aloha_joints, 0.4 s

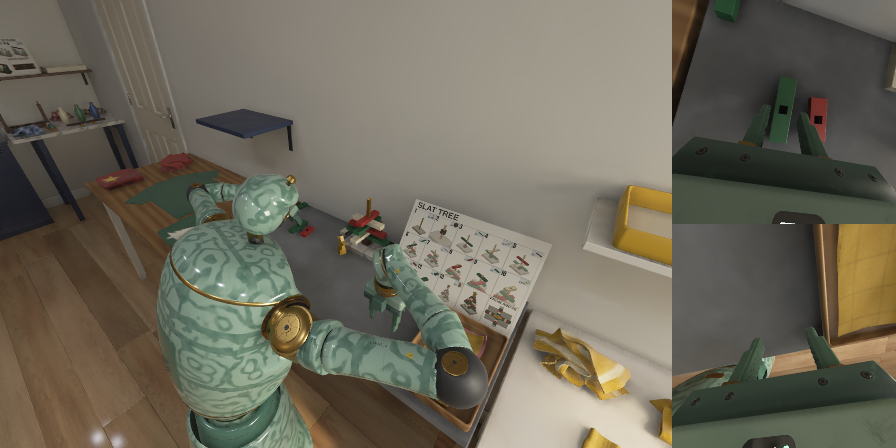R joints 140 65 -105 139 -107 108 -155, 393 -247 102, 0 0 -100, 21 -98 0, 59. L joints 123 91 -105 131 90 -87 84, 500 420 49, 47 13 -87, 27 -96 0, 38. Torso joints 139. Base. Camera -44 -625 789, 50 67 -55, 80 -60 -1
[2.152, 1.595, -1.826, 2.286, 1.569, -1.520, 1.472, 0.35, 2.437, 1.139, -1.834, 2.429, -1.863, 1.883, -2.698, 0.54, 0.139, 0.000, 0.000, 0.000]

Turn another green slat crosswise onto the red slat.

[2.095, 1.569, -1.861, 2.262, 1.472, -1.447, 1.499, 0.35, 2.437, 1.139, -1.834, 2.428, -1.863, 1.882, -2.698, 0.54, 0.139, 0.000, 0.000, 0.000]
